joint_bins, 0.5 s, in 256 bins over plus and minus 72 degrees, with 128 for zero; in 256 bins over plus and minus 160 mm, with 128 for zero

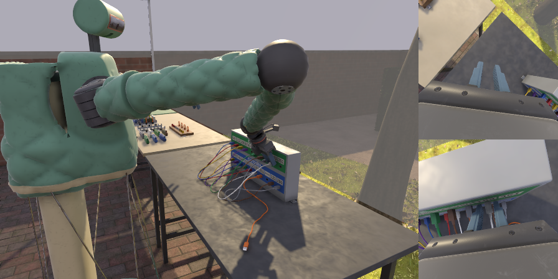R joints 107 42 -126 123 -128 56 -92, 729 -139 161, 51 7 -86, 13 -99 0, 24. L joints 150 90 -146 137 -117 89 -97, 564 507 314, 40 29 -87, 59 -81 0, 24. Torso joints 719. Base. Camera 151 -1140 590, 28 92 -28, 96 -29 -2

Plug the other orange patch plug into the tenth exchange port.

133 131 130 135 132 140 141 55 128 128 128 128 128 128 128 55 127 128 128 128
